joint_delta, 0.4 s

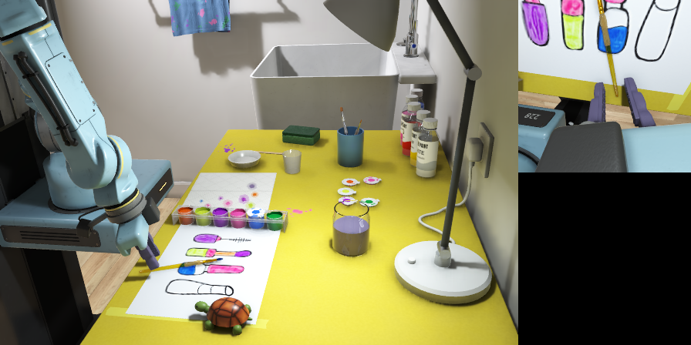R joints 75 33 30 146 -40 -1 -29, 303 -208 32, 28 10 -95, 33 -94 -1, 26. Torso joints 428. Camera 650 -877 510, -19 89 -42, 98 18 -6

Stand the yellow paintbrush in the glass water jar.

R489511482493497492495489
